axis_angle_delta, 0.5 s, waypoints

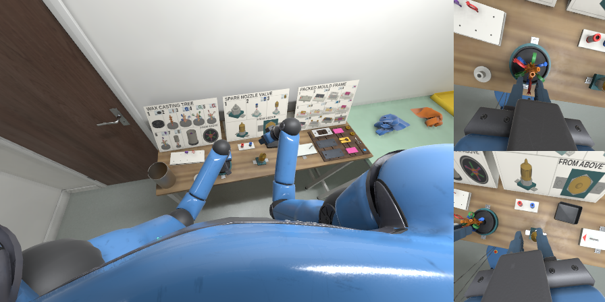R 510 -283 218, 39 15 -91, 35 -94 0, 30. L 474 -46 117, 21 0 -98, 2 -100 0, 27. Base. Camera 97 -12 875, 50 -9 -86, -17 -99 0

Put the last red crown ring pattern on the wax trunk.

right position: 0.0 0.0 0.0
left position: -0.4 0.4 2.5; rotation: 0.94 -0.15 -0.31 0.1
base: 0.0 0.0 0.0
